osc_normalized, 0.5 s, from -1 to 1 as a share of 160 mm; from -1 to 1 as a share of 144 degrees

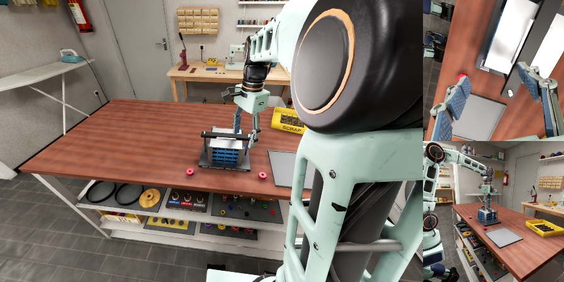R 474 72 161, 0 0 -100, 82 57 0, 83. Base. Head 6 40. Camera 4 144 520, 76 8 -64, 11 -99 0

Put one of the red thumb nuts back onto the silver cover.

[-0.342, -0.493, -0.043, 0.000, -0.001, 0.360, 0.31, 0.000, 0.000, 0.000, 0.000, 0.000]
